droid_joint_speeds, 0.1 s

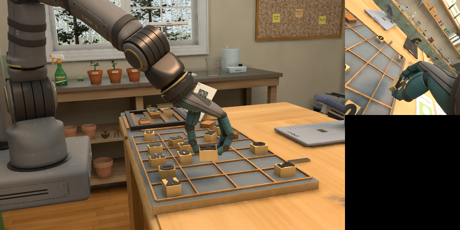R joints 73 10 29 115 30 28 -56, 411 -261 94, -1 0 -100, 97 -22 -1, 29, tips 13 18 104, 17 60 105, 3 60 105. Torso joints 533. Base. Camera 224 -803 297, 21 95 -23, 97 -23 -4

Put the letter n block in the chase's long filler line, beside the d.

[-0.48, -0.18, 0.09, 0.18, -0.34, -0.15, 0.72, 0.82, 0.000, 0.000, 0.000, 0.000, 0.000, 0.000, 0.000, 0.000, 0.000, 0.000, 0.000, 0.000, 0.00]
